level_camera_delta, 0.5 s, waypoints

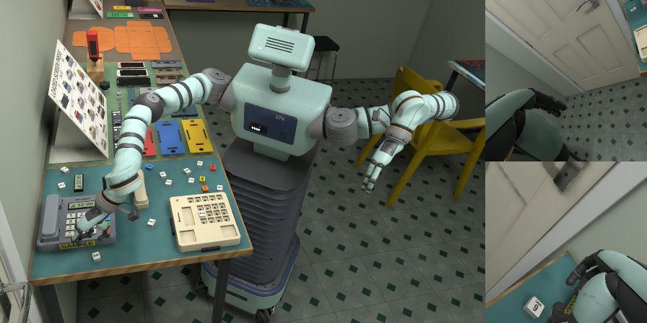R -295 870 719, 0 100 0, -88 0 -47, 16, tips 14 19 90, 14 59 91, 6 37 63. L 416 659 825, 0 100 -1, 55 1 83, 81, tips 13 10 103, 18 -89 104, 3 -90 105. Base. Camera 933, 7 61 79, 99 -11 0

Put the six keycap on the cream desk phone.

R503561500500500500501t500500501i500500500m500499500 L500500500i500500500 B500500500
